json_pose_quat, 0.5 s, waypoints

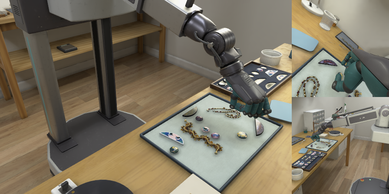R 757 57 804, 3 1 -100, 100 2 3, 15, tips 17 24 104, 17 72 106, 6 36 86, -8 31 78, -18 32 70. Base. Camera 989 -553 1234, -63 57 -53, 67 74 0
{"arm": {"position": [0.757, 0.057, 0.804], "rotation": [0.009, 0.701, 0.713, 0.015], "gripper": 0.015, "thumb": [0.017, 0.024, 0.104], "index": [0.017, 0.072, 0.106], "middle": [0.006, 0.036, 0.086], "ring": [-0.008, 0.031, 0.078], "little": [-0.018, 0.032, 0.070]}, "base": [0.000, 0.000, 0.000]}

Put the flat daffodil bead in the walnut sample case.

{"arm": {"position": [0.769, 0.021, 0.767], "rotation": [0.014, 0.699, 0.715, 0.014], "thumb": [0.017, 0.025, 0.104], "index": [0.016, 0.072, 0.106], "middle": [0.006, 0.036, 0.087], "ring": [-0.008, 0.031, 0.077]}}
